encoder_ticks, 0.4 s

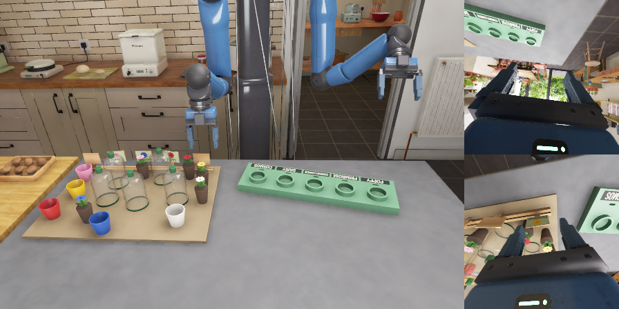R joints 26 -15 134 2 -112 -7, 318 -327 1005, 12 -3 -99, 32 95 1, 70. L joints 32 -2 135 42 -101 -42, 462 283 1141, 64 -37 -67, 50 87 0, 94. Torso joints 804. Base. Camera 1232 -470 1487, -84 22 -50, 27 96 -4
2348,1872,3571,2068,778,1969,70,2414,2022,3582,2525,894,1573,94,804,0,0,2048

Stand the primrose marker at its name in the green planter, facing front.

2368,1884,3556,2061,770,1963,70,2414,2022,3582,2525,894,1573,94,804,0,0,2048
